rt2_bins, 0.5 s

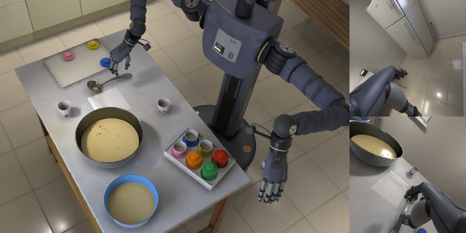R 384 -374 124, 0 1 -100, 98 -19 0, 41, tips 15 19 125, 24 75 126, 6 75 126, -10 41 66, -21 39 60. L 539 472 336, 0 0 -100, -85 -52 0, 96, tips 15 12 123, 21 -106 124, 4 -106 125, -13 -107 122, -28 -104 102. Base. Camera 1254 585 1522, -48 -34 -80, -66 75 8

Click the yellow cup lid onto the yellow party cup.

0 92 40 116 127 128 98 144 128 128 128 128 128 128 128 128 128 128 128 128 128 128 128 128 128 128 128 128 128 0 128 128 128 128 128 128 128 128 128 128 128 128 128 128 128 128 128 128
